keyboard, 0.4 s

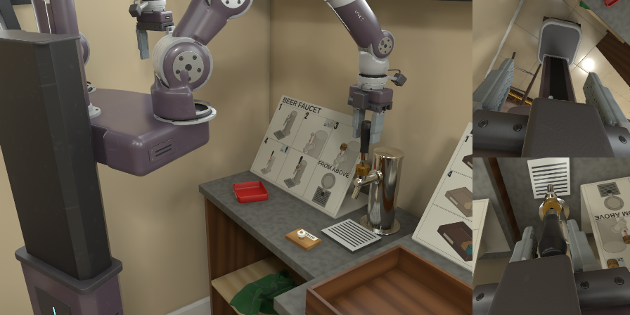R 317 380 1024, -1 100 -1, -59 0 81, 42. L -228 213 1258, 0 100 0, 83 0 -55, 94. Base. Camera 674, -1 39 92, 100 2 0

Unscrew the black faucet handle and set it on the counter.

R> x42
